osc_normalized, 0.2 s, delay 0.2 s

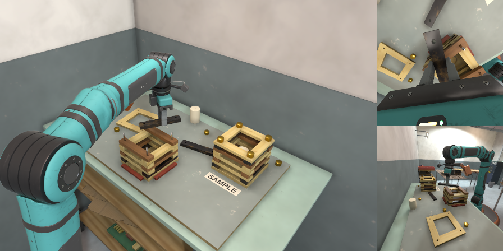R 619 295 175, 0 0 -100, -37 -93 0, 28. Base. Camera 43 -439 789, 58 59 -57, 73 -69 2

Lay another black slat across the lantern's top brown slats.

[-0.126, 0.102, 0.031, -0.004, -0.006, 0.214, 0.59, 0.000, 0.000, 0.000]
